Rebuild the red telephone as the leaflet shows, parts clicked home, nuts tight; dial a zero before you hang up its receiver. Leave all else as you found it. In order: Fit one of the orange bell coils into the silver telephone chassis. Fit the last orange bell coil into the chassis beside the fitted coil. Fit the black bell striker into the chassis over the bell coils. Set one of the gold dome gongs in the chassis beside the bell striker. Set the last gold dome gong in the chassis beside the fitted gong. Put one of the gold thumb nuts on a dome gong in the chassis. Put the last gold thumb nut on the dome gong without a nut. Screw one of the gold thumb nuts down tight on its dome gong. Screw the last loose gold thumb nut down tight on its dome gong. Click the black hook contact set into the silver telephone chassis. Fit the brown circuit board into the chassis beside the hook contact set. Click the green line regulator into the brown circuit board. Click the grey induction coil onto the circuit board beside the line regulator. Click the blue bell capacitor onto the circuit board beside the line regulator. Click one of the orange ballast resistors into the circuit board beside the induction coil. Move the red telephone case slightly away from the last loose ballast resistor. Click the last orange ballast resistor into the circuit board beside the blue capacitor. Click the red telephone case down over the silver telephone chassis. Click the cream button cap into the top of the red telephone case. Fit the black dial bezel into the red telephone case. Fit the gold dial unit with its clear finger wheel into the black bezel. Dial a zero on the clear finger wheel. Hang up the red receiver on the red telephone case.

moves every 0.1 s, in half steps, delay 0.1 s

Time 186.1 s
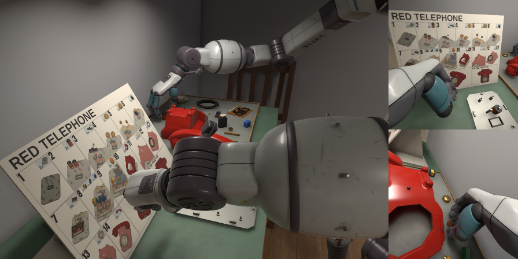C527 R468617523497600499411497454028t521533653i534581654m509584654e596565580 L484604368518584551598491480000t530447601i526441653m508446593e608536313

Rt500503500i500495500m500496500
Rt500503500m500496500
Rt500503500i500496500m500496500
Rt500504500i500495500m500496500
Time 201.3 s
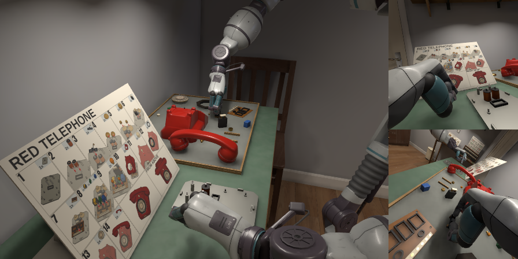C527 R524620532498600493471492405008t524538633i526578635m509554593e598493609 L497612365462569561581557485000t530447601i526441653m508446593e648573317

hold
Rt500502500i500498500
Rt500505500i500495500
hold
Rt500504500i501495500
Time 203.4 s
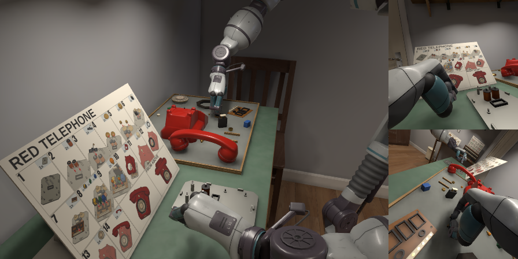C527 R524619532498600493471492405000t524544633i528569636m509554581e599492609 L497613365462569561581557485000t530447601i526441653m508446593e648573317

R498466497
R498456487i501493496m500501498
R494444462
R490440433
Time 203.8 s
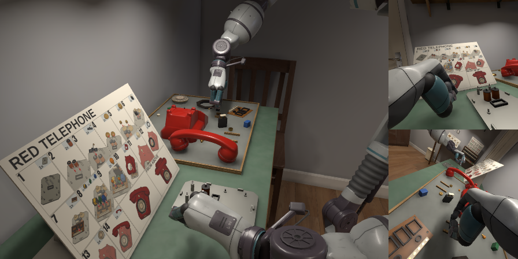C527 R523610529498600493471492405000t524544633i528569636m509555579e599486609 L497612366462569561581557485000t530447601i526441653m508446593e648573317

R489448407
R487460391
R484472383499502498500
R482478381
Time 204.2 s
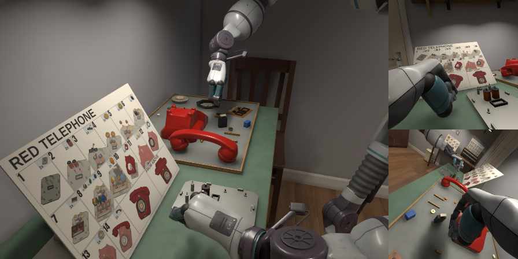C527 R520601507498600493470493405000t524544633i528569636m509556578e596497608 L497613365462569561581557485000t530447601i526441653m508446593e648573317

R484482380
R484484380498502501500
R484486380498504501500
R484486380
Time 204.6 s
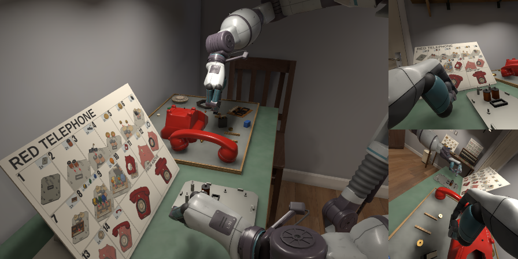C527 R517597481498600493468492405000t524544633i528569636m509556578e589523600 L497612366462570561581557485000t530447601i526441653m508446593e648573317

R484486380500502500500
R484486380
R484486380501502502500
R484486380501504502500
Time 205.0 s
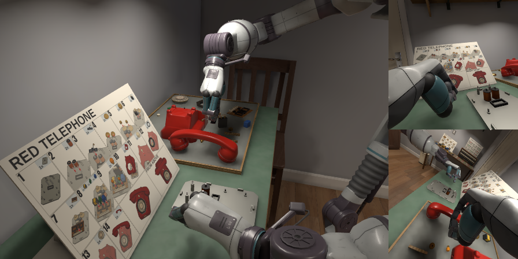C527 R513594455499600493467493406000t524544633i528569636m509556578e577545582 L497612366462570561581557485000t530447601i526441653m508446593e648573317

R484484380
R485486382498502501500
R484488380498502501500e443544398
R484492380
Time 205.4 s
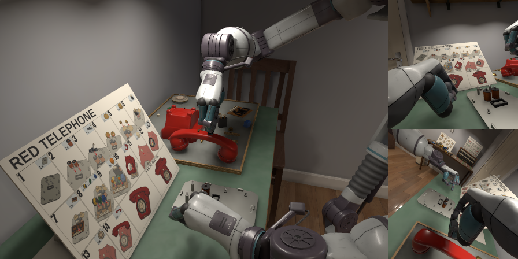C527 R509591429499600493465493407000t524544633i528569636m509556578e565557560 L497612365462569561581557485000t530447601i526441653m508446593e648573316

R484500383498502501500
R483512386
R486540396500502503500
R491562413
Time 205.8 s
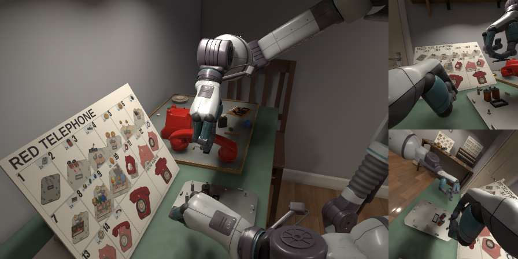C527 R506595405499600493464493407000t524544633i528569636m509556578e557565536 L497612365462569561581557485000t530447601i526441653m508446593e648573316

R494570445
R495566474
R498552494
R500536500
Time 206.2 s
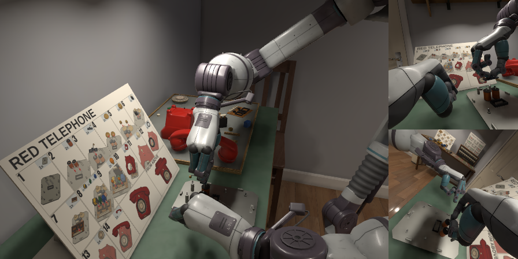C527 R505608396498600493464493407000t524544633i528569636m509556578e559570528 L497613365462569561581557485000t530447601i526441653m508446593e648573316

R501522502
R500514500
hold
hold
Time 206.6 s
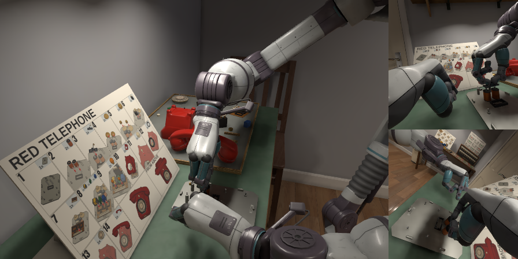C527 R505611396498600493464492407000t524544633i528569636m509556578e560572528 L497612365462569561581557485000t530447601i526441653m508446593e648573316

hold
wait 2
R500502500500502500500
R497506500498504501500
R497508500
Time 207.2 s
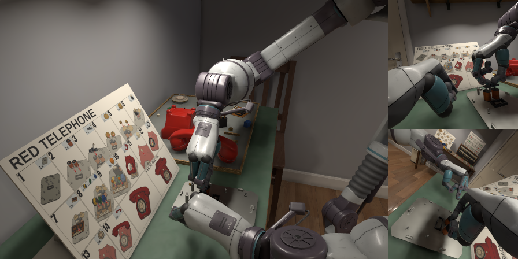C527 R505612396497600492462492408000t524544633i528569636m509556578e560572529 L497612365462569561581557485000t530447601i526441653m508446593e648573316

R500508500
R500506500
R500508500
hold
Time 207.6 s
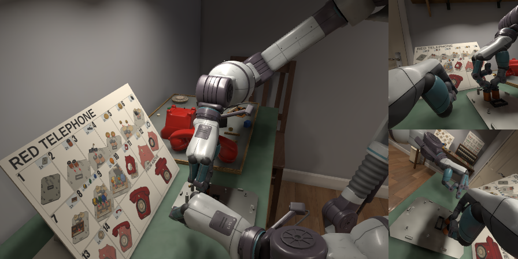C527 R504613396497600492462491408000t524544633i528569636m509556578e561573529 L497612365462569561581557485000t530447601i526441653m508446593e648573316

hold
hold
R500496500
R500494500500502500500
R500498500
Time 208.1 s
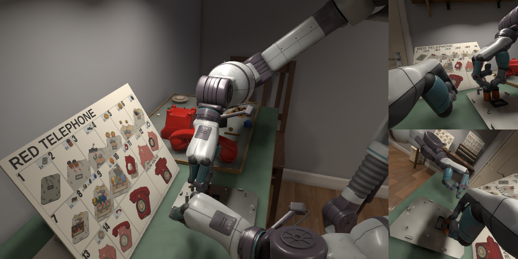C527 R504613396497600492462491408000t524544633i528569636m509556578e561573529 L497612365462569561581557485000t530447601i526441653m508446593e648573316

R502504499
R502506499
R500506500
R500506500
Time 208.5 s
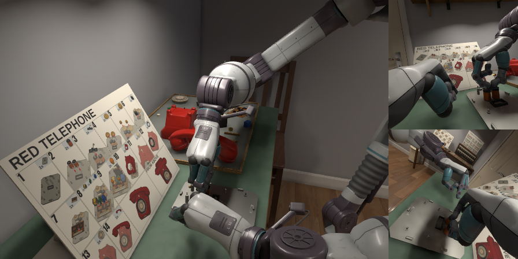C527 R505614396497600492461491408000t524544633i528569636m509556578e561573528 L497612365462569561581557485000t530447601i526441653m508446593e648573316

hold
hold
hold
Rt502505499i501494497
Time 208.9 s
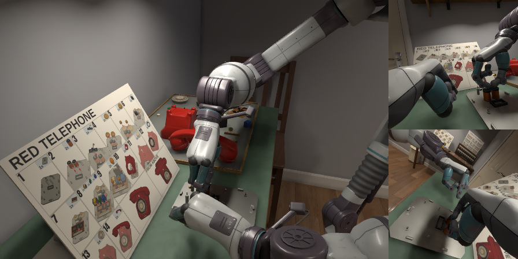C527 R505614396497600492461491408000t524544633i528569636m509556578e561573528 L497612365462569561581557485000t530447601i526441653m508446593e648573316

Rt500502500i500498499
Rt500499500i500501500
hold
Rt500498500i500501500
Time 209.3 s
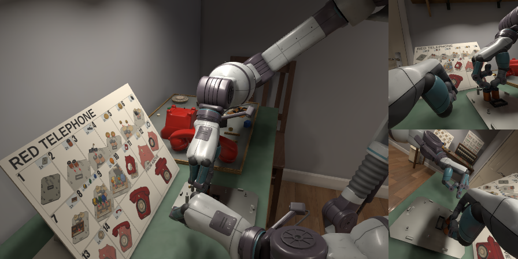C527 R505614396497600492461492408000t524544633i528569636m509556578e561573528 L497613366462569561581557485000t530447601i526441653m508446593e648573316

Ri500502500
Rt500495501i500504500
Rt500494501i499505500
Rt500493501
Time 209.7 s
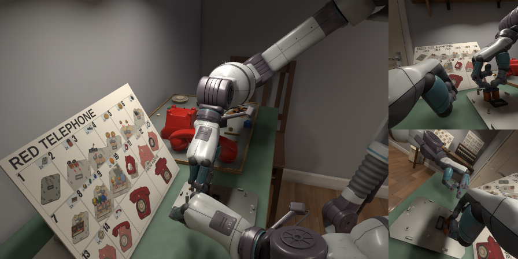C527 R505614396497600492461491408001t524543632i528572636m509556578e561573528 L497612365462569561581557485000t530447601i526441653m508446593e648573316

Rt500494501i500501500
hold
hold
hold
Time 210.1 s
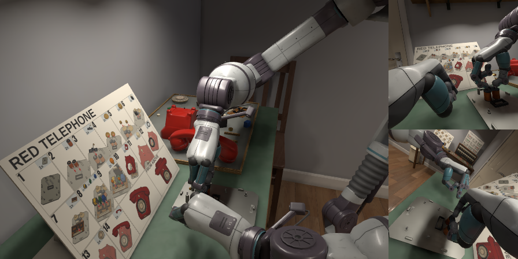C527 R505614396497600492461492408006t524538632i527574636m509556578e561573528 L497612365462569561581557485000t530447601i526441653m508446593e648573316

R498486501t500493502i499506500m500499506
R500466507t500488502i498509500m500499507
R502442530498502501500t500488502i498512499m500501509
R507432560500504500500t500491500i498511499m500500508
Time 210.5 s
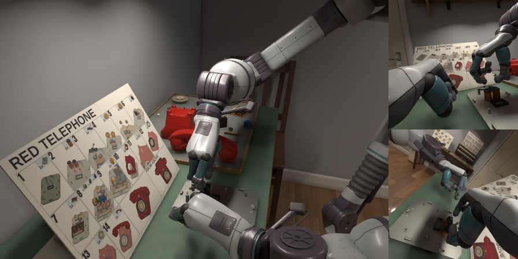C527 R505607399496600492461491408021t524527634i526583636m509555585e560571531 L497613365462569561581557485000t530447601i526441653m508446593e648573316

R506438592502506499500t500497499m500500507
R504454614502508499500t500500499
R498470626502512496500t500502499e526456610
R490480629502514496500m500500501
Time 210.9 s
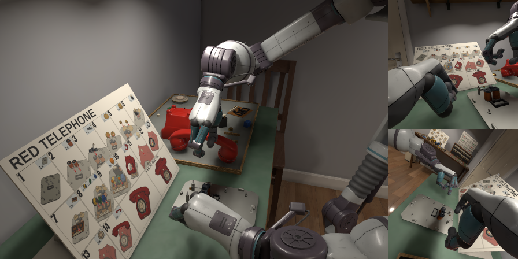C527 R506596421496600493455492411027t524525633i525590635m509555592e564563552 L497612366462569561581557485000t530447601i526441653m508446593e648573316

R480486629503514498500
R473492629503514498500
R462492624503516498500
R453492622505516496500
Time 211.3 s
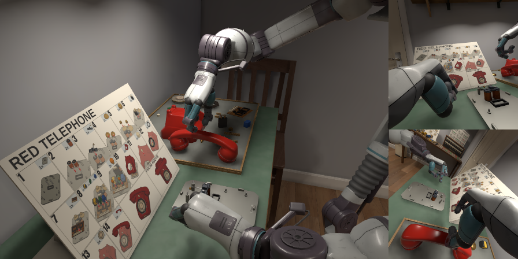C527 R500594449497600495445494417026t524526633i525590635m509555593e572552572 L497612365462569561581557485000t530447601i526441653m508446593e648573316

R442492617505514496500
R434490613503514498500
R425492607503516498500
R417494600503516498500
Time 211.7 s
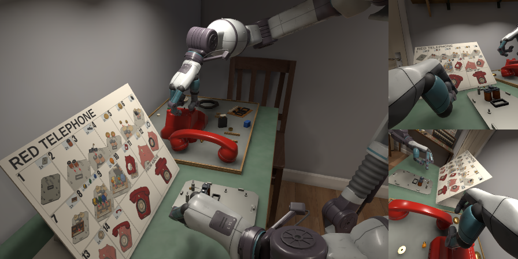C527 R486592474498600497436497423026t524526633i525590635m509555593e576542583 L497612365462569561581557485000t530447601i526441653m508446593e648573316

R408496595503516498500
R403500588503514498500
R400510581503512500500e478496484
R400522571503510500500e474504475
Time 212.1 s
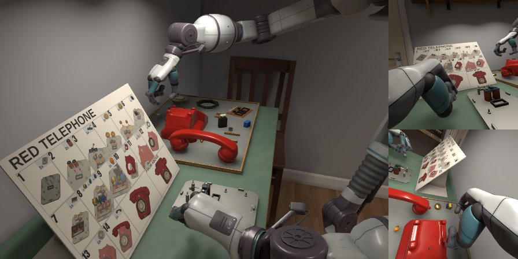C527 R466592493500600499429499430026t524526633i525590635m509555593e573540582 L497612365462569561581557485000t530447601i526441653m508446593e648573316

R420534554
R445542533501504502500
R469540518
R486530508
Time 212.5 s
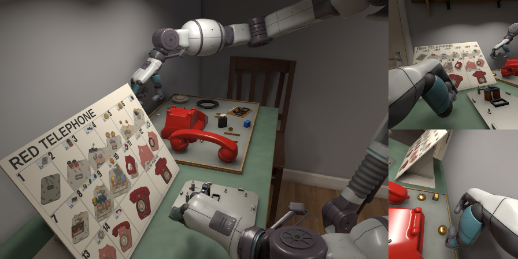C527 R453600502501600499426500432026t524526633i525590635m509555593e569543577 L497613365462570561581557485000t530447601i526441653m508446593e648573316

R496520501
R499512498
hold
hold
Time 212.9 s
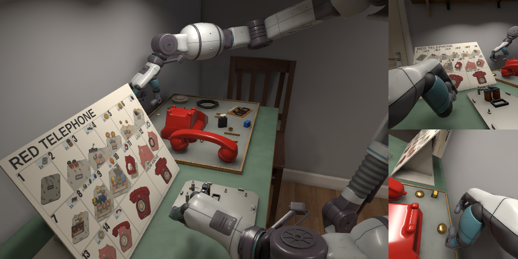C527 R452603502500600499426500432026t524526633i525590635m509555593e569544576 L497612365462569561581557485000t530447601i526441653m508446593e648573316

hold
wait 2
R500514500
R503530500
R504546499
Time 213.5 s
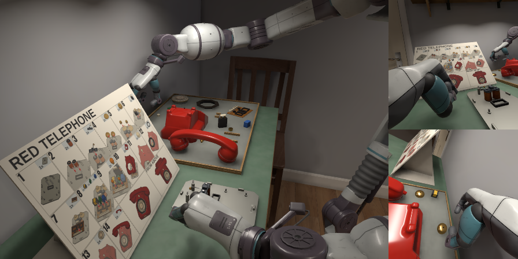C527 R452605502500600500426500432026t524526633i525590635m509555593e569545575 L497612365462569561581557485000t530447601i526441653m508446593e648573316

R504554499
R502558499
R501556502
R500544500
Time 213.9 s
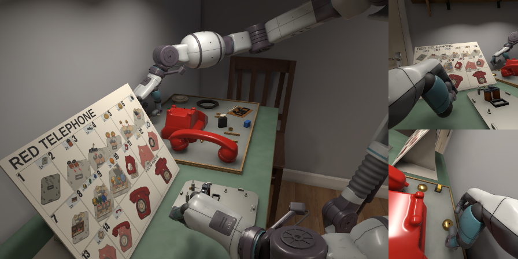C527 R453616502500600500426500432026t524526633i525590635m509555593e571550573 L497612365462569561581557485000t530447601i526441653m508446593e648573316

R502532499
R500520500503500500500
R500514500
R500506500
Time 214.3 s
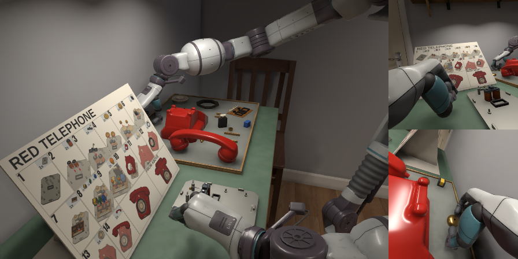C527 R453623502500600500426500432026t524526633i525590635m509555593e571552571 L497612365462569561581557485000t530447601i526441653m508446593e648573316

hold
Rt500501500i500498500
Rt500505500i500495500
hold
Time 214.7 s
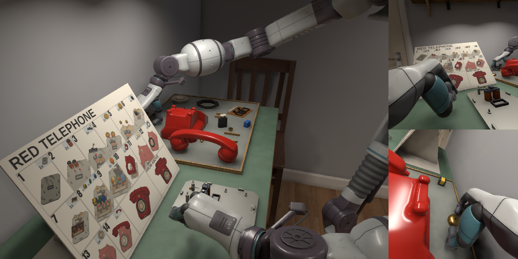C527 R453623502500600501426500432024t524527633i525588635m509555593e571552571 L497612365462569561581557485000t530447601i526441653m508446593e648573316

Rt500504500i500495500
Rt500502500i500495500
Rt500502500i501495500
Rt500498500i500499500
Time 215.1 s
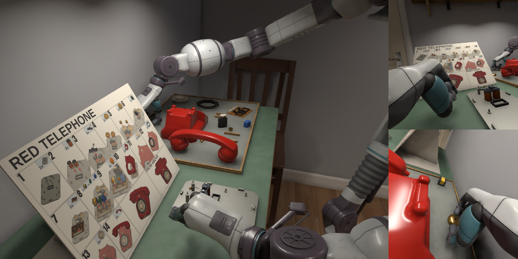C527 R453623502500600501426500432017t524531633i526583635m509555593e571552571 L497612365462569561581557485000t530447601i526441653m508446593e648573316

Rt500500499i500499499m500500499
Rt500503499i500497499m500499496
Ri501496498
Rm500500496
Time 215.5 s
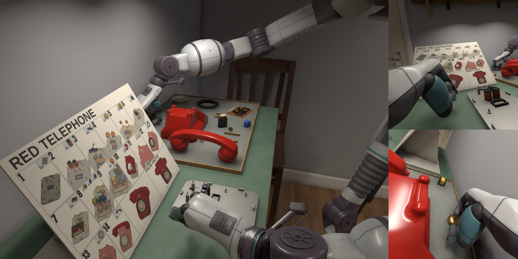C527 R453623502500600501426500432016t524531633i526582635m509554590e571552571 L497612365462569561581557485000t530447601i526441653m508446593e648573316

Rt501505498i501494498m500500496
Rt501505498m500500496
R500498500m500500496
R500494500m500500496
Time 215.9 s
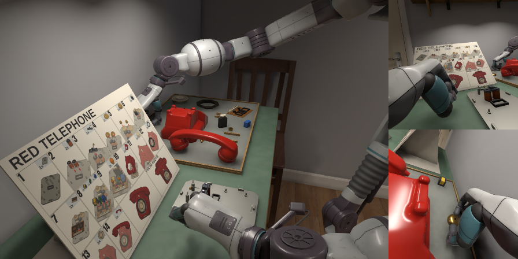C527 R453623502500600501426501432016t524532633i526582635m509554585e571552571 L497613365462569561581557485000t530447601i526441653m508446593e648573316

hold
Ri501493498m500500496
hold
hold
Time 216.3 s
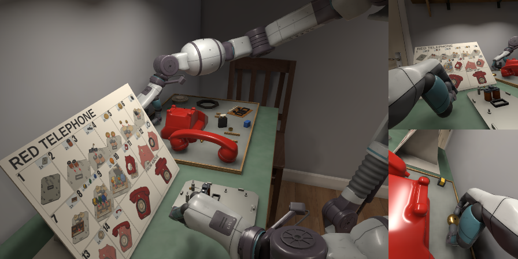C527 R453622502500600501426501432016t524532633i526582635m509554580e571552572 L497612365462569561581557485000t530447601i526441653m508446593e648573316

R500490500m500502498
R500478500
R500466500
R502456499
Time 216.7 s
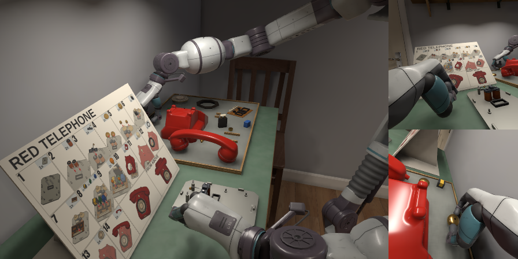C527 R453618502500600501426500432017t524532634i526582636m509556578e571550573 L497612365462569561581557485000t530447601i526441653m508446593e648573316

R511434495
R521414487e502460530
R541410478499502498500
R562416462499504498500
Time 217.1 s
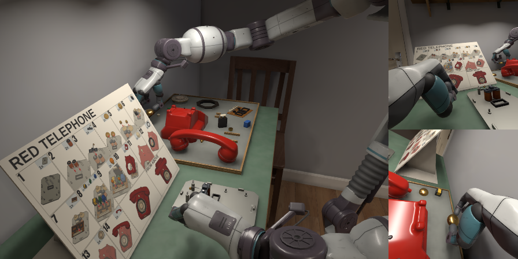C527 R458602499500600501426500433017t524532634i526582636m509556578e572543579 L497612365462569561581557485000t530447601i526441653m508446593e648573316

R578436448499508498500
R585458437499512498500
R588482428499512498500
R587498419499512498500
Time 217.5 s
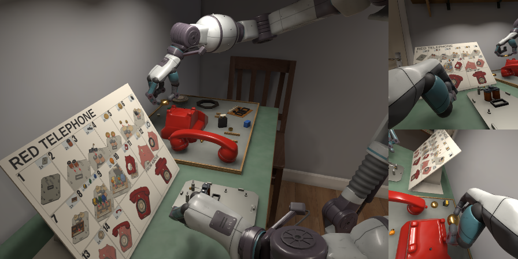C527 R475592486499600500421500439017t524532634i526582636m509556578e576540584 L497612366462569561581557485000t530447601i526441653m508446593e648573316

R581510414500512497500
R573516407500512497500
R562516402500512500500
R556516397500512500500
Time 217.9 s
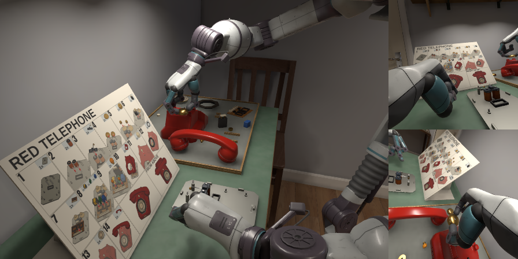C527 R491594467500600500415500447017t524532634i526582636m509556578e575549578 L497612365462569561581557485000t530447601i526441653m508446593e648573316

R545518392500512500500e474564425
R534516388500512500500
R525518385500512500500
R516520384500512500500
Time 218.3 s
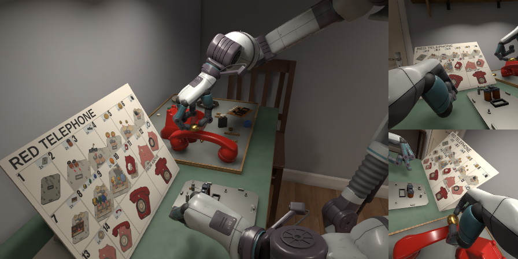C527 R499598443500600500411500455017t524532634i526582636m509556578e570564559 L497612366462569561581557485000t530447601i526441653m508446593e648573316

R508522385500512500500
R500526386500512500500e473544386
R494532390501510502500
R489538401501506502500
